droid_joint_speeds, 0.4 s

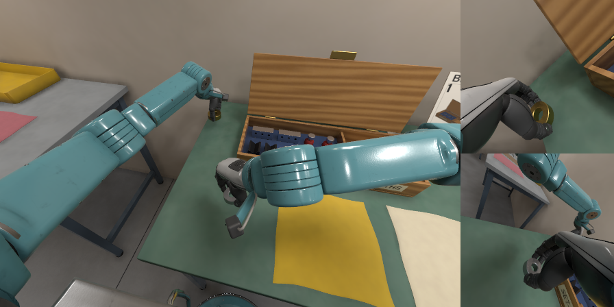R joints 95 17 -95 127 -131 72 -108, 359 59 114, 1 2 -100, 70 71 2, 32, tips 15 22 124, 22 69 125, 4 70 125. L joints 77 15 -54 45 39 -60 25, 727 201 64, 2 0 -100, -100 0 -2, 46, tips 15 -16 124, 21 -76 125, 4 -77 125. Torso joints 299. Base. Head 12 48. Camera 149 17 493, 66 14 -74, 21 -98 0

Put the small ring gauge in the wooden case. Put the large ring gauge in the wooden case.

[0.03, 0.37, 0.03, -0.09, 0.05, -0.04, -0.04, 0.82, 0.000, 0.000, 0.000, 0.000, 0.000, 0.000, 0.000, 0.000, 0.000, 0.04, 0.08, 0.03, 0.25, 0.00, -0.22, 0.07, 0.68, -0.002, 0.003, 0.000, 0.000, 0.000, 0.000, 0.000, 0.000, 0.000, 0.000, 0.000, 0.000, 0.000, 0.00, 0.00]
